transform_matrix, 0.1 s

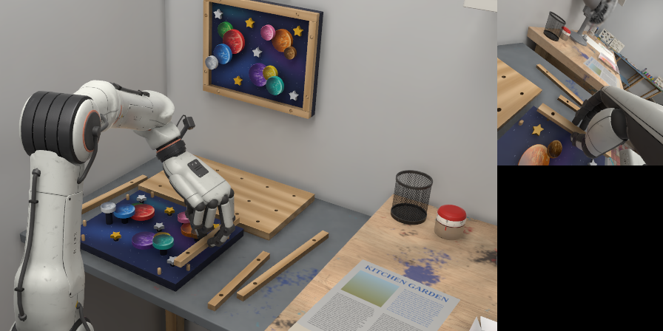R 546 45 72, -1 -1 -100, 1 -100 1, 13, tips 22 50 176, 33 84 178, 9 84 177, -14 61 80, -31 59 72. Base. Camera -470 -688 886, 75 47 -46, 55 -84 3
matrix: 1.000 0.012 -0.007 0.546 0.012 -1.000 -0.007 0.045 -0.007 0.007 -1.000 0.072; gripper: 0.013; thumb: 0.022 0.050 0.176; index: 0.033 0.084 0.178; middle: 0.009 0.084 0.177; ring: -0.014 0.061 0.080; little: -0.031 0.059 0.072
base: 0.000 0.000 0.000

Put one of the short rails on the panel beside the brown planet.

matrix: 1.000 0.012 0.002 0.546 0.012 -1.000 0.000 0.044 0.002 0.000 -1.000 0.068; gripper: 0.000; thumb: 0.023 0.063 0.172; index: 0.032 0.077 0.175; middle: 0.009 0.078 0.174; ring: -0.015 0.061 0.080; little: -0.030 0.059 0.072
